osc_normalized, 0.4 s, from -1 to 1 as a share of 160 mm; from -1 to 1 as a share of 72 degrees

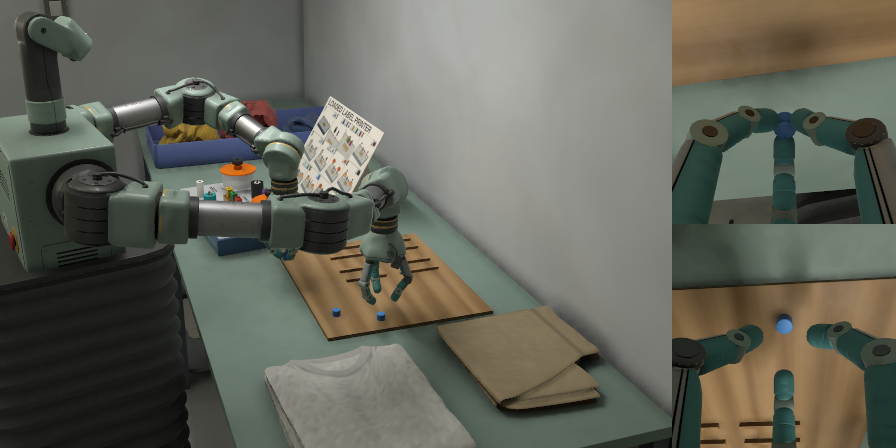R 614 -205 72, 0 0 -100, -70 71 0, 41, tips 0 -27 147, 25 15 147, -25 14 147. L 508 33 95, 0 0 -100, 17 -99 0, 13, tips 0 15 146, 12 -7 146, -13 -7 146. Base. Camera -211 -1434 866, 46 79 -40, 87 -50 0

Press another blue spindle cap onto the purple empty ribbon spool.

[-0.003, -0.004, -0.186, 0.000, 0.000, 0.000, 0.64, 0.000, 0.046, 0.000, -0.027, -0.021, 0.000, 0.035, -0.020, 0.000, -0.035, 0.396, 0.196, 0.000, 0.000, 0.000, 1.00, 0.000, 0.000, 0.000, 0.000, 0.000, 0.000, 0.000, 0.000, 0.000, 0.000, 0.000, 0.000]
